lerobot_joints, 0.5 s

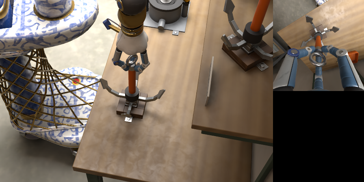R joints 55 30 -10 73 5 77 -79, 312 -459 220, 0 0 -100, 97 25 0, 19, tips 0 -19 145, 16 8 145, -14 9 145. Torso joints 526. Base. Camera 223 -1198 1127, 8 58 -81, 99 -13 0
{"j1.pos": 54.9, "j2.pos": 30.1, "j3.pos": -9.7, "j4.pos": 73.3, "j5.pos": 4.8, "j6.pos": 76.8, "j7.pos": -79.2, "grip.pos": 13, "thumb_x.pos": 0.0, "thumb_y.pos": -18.8, "thumb_z.pos": 145.4, "index_x.pos": 15.6, "index_y.pos": 8.0, "index_z.pos": 145.1, "middle_x.pos": -13.6, "middle_y.pos": 8.5, "middle_z.pos": 144.7, "t1.pos": 526.3, "forward.pos": 0.0, "left.pos": 0.0, "turn_left.pos": 0.0}

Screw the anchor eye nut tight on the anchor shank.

{"j1.pos": 53.7, "j2.pos": 30.1, "j3.pos": -11.4, "j4.pos": 73.2, "j5.pos": 5.6, "j6.pos": 77.2, "j7.pos": -70.5, "grip.pos": 3, "thumb_x.pos": 0.0, "thumb_y.pos": 0.9, "thumb_z.pos": 134.7, "index_x.pos": -8.8, "index_y.pos": -5.3, "index_z.pos": 129.2, "middle_x.pos": 7.4, "middle_y.pos": -5.7, "middle_z.pos": 129.6, "t1.pos": 526.4, "forward.pos": 0.0, "left.pos": -0.1, "turn_left.pos": 0.0}
